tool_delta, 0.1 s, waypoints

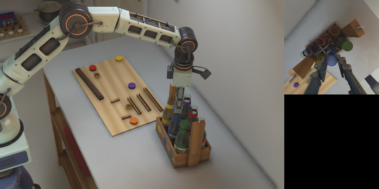R 159 1075 1114, 0 100 0, -9 0 -100, 32. Base. Camera 1309, 2 68 73, 100 -3 0

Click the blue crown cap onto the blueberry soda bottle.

R498500508500500500469 B500500500
